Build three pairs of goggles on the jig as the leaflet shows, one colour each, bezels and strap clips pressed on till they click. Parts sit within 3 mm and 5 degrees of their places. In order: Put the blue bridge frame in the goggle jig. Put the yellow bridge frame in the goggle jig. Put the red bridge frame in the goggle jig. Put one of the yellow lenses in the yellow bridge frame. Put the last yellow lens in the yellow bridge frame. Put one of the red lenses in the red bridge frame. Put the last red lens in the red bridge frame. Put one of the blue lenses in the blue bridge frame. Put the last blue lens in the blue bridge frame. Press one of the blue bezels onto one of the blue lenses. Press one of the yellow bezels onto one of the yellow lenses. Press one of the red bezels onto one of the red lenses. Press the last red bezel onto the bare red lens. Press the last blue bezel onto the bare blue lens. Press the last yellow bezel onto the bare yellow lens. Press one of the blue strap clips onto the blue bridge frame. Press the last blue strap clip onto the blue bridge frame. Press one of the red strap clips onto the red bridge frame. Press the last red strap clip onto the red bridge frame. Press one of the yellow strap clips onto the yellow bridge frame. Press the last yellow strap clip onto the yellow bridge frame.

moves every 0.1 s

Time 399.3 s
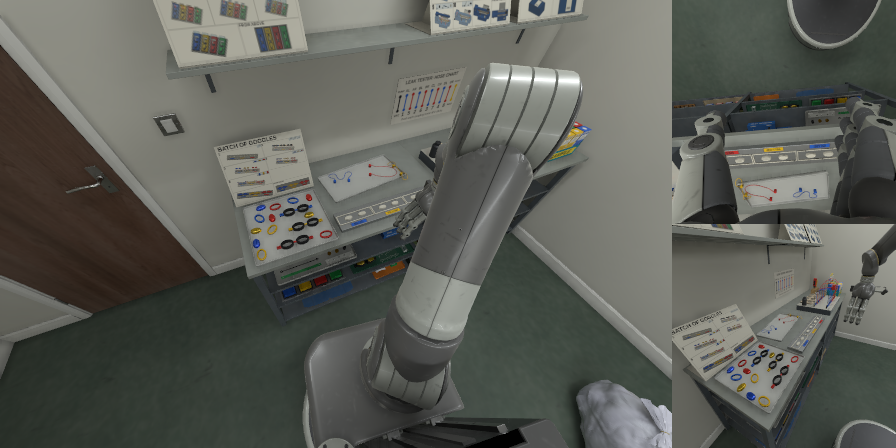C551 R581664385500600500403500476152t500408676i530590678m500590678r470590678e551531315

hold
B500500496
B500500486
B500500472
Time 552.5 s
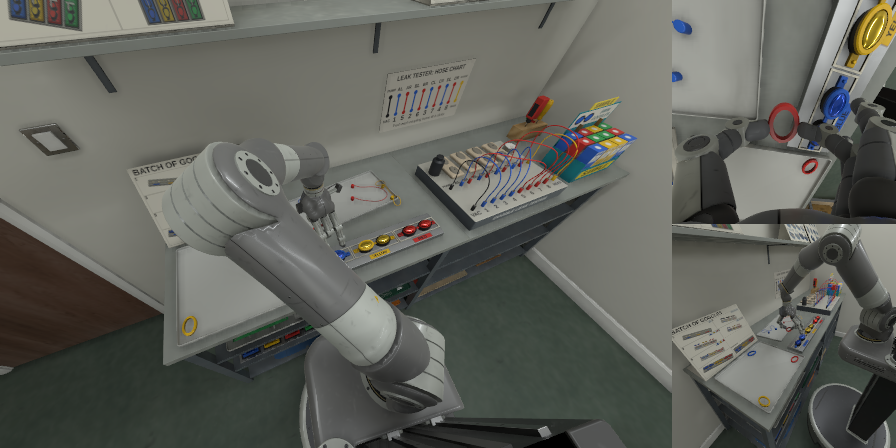C551 R491664379504600494557493418033t500470658i530595676m500527660r470594676e473545298

R551500507500503500500
R551500506500503500500
R551499506500503499500
R550499506500503499500
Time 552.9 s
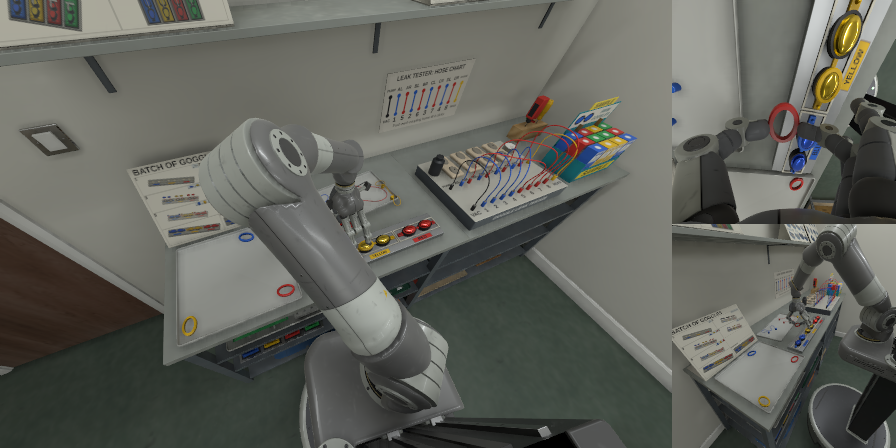C551 R514664382504600494554493416033t500470658i530595676m500527660r470594676e480543307

R550500506500503500500
R551500507500503500500
R551500507500502499500
R551500506500502499500
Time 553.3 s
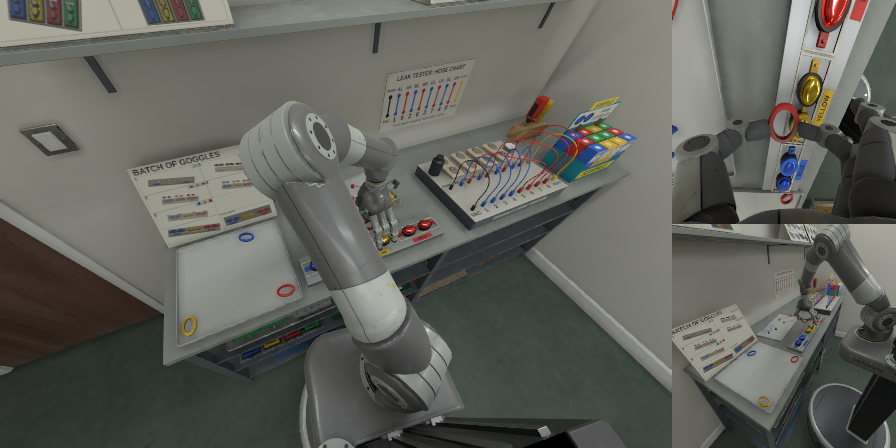C551 R537664385503600494550493414033t500470658i530595676m500527660r470594676e489543317

R551501506500503499500
R551501506501503500500
R550503506501503500500
R549506506500503499500
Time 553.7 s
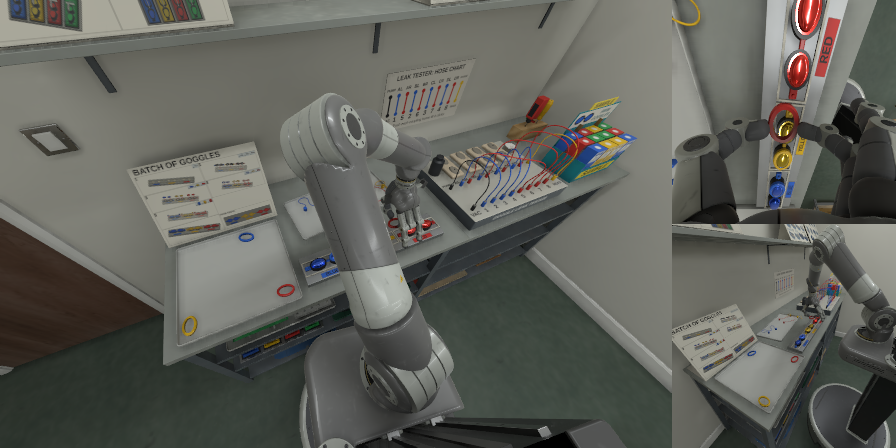C551 R559665388503600494546493412033t500470658i530595676m500527660r470594676e499545328

R544512506500503499500
R537516505501503499500
R523517502501503500500
R510515501
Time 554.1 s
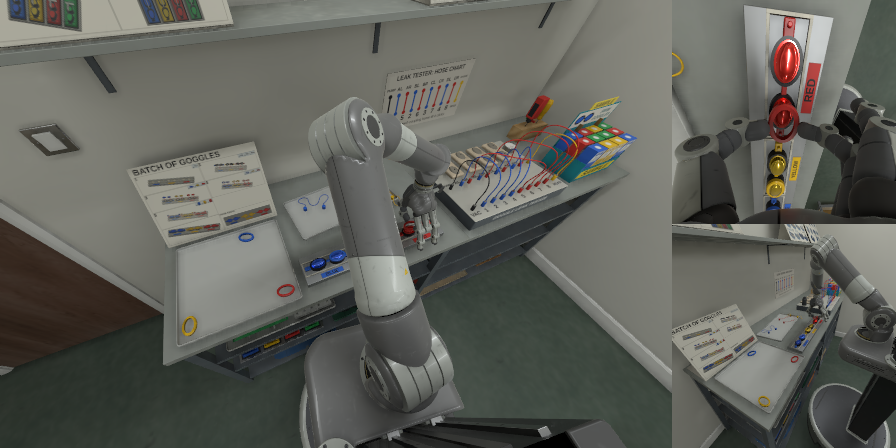C551 R573672390502600493543493410033t500470658i530595676m500527660r470594676e507551338

R502509501
hold
R500500499
hold
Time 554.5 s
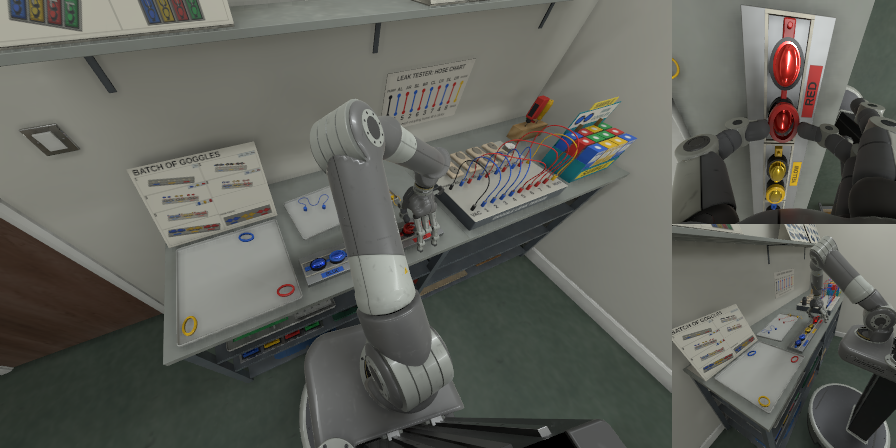C551 R574674390503600494543493410033t500470658i530595676m500527660r470594676e508553340

Rt500506497m500490496r500501499
R500502500t500510496i500501500m500485493r500502499
R500504501m500484493r500501499
R499506501i500499500
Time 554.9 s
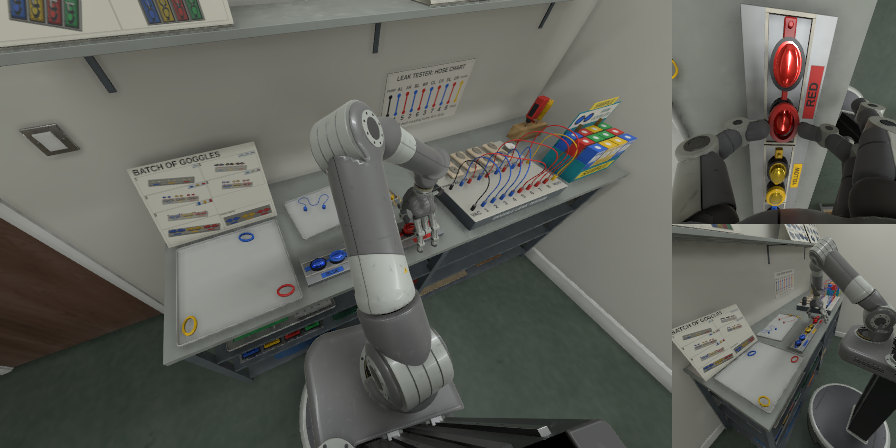C551 R573675390503600494543493410033t500470658i530596676m500527660r470595676e508553340

R499506500r500499500
R500505499
R500504500
R500506500
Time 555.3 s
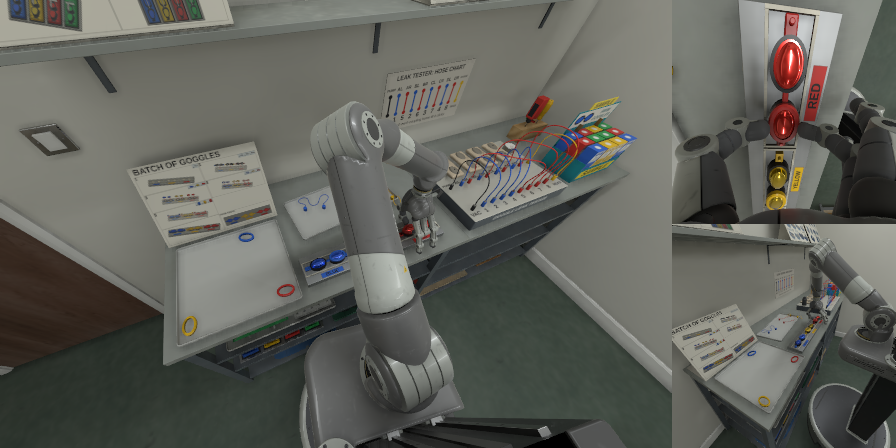C551 R573677390503600494543493410033t500470658i530594676m500527660r470594676e508554341

R500508500
R500510500
R500513500
hold
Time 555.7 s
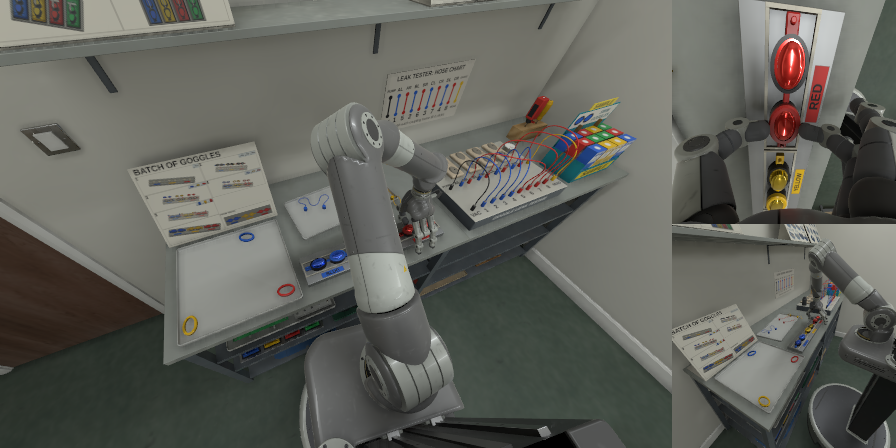C550 R574678391503600494542494410034t500471656i530594676m500528658r470594676e508555342

hold
R500506499
R500501499
R500497499
R500495500
